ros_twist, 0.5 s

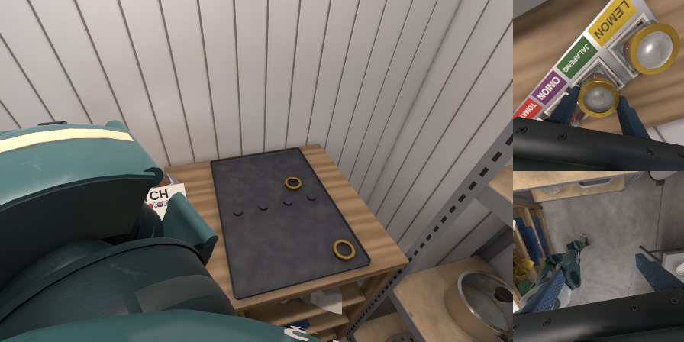R 113 -427 437, 0 0 -100, -34 -94 0, 110. L 29 763 95, -1 0 -100, -48 88 0, 57. Base. Head 50 42. Camera 83 64 633, 48 57 -67, 77 -64 0

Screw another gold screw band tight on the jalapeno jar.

right_twist: {linear: {x: 0.000, y: 0.000, z: 0.000}, angular: {x: 0.00, y: 0.00, z: 0.00}}
right_gripper: {position: 0.110}
left_twist: {linear: {x: 0.001, y: -0.001, z: -0.001}, angular: {x: -0.02, y: -0.01, z: -2.06}}
left_gripper: {position: 0.046}
cmd_vel: {linear: {x: 0.000, y: 0.000}, angular: {z: 0.000}}
head: {pan: 0.00, tilt: 0.00}
